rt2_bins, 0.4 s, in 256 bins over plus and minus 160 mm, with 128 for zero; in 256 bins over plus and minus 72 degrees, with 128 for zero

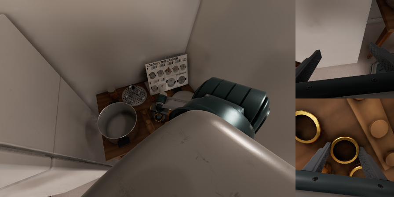R 315 -385 776, 0 0 -100, 90 44 0, 72. L 315 373 920, 61 -27 -75, -40 -92 0, 128. Base. Head -44 56. Camera 102 -51 1634, 40 -39 -83, -70 -71 0

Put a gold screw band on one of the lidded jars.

0 124 150 199 129 128 173 131 128 128 128 128 128 128 0 128 128 128 128 128
